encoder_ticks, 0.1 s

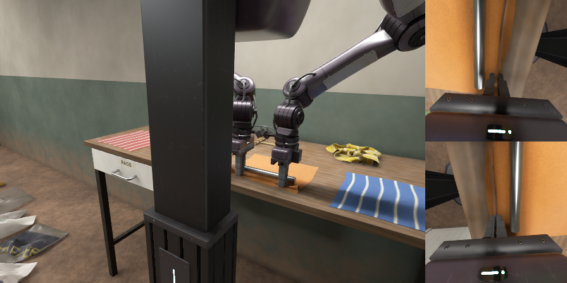R joints 62 20 -125 101 -49 -34 77, 244 -74 863, -1 0 -100, 100 0 -1, 2. L joints 54 26 -115 100 -54 -38 69, 249 76 863, 0 0 -100, -100 0 0, 7. Torso joints 944. Base. Camera -460 -284 1202, 80 53 -28, 56 -83 0
2756,2279,623,3201,1491,1667,2920,2,2666,2342,745,3190,1438,1615,2832,7,944,0,0,2048

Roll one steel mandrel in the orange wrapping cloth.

2755,2279,621,3195,1495,1667,2917,5,2665,2340,745,3184,1442,1617,2828,5,944,0,0,2048
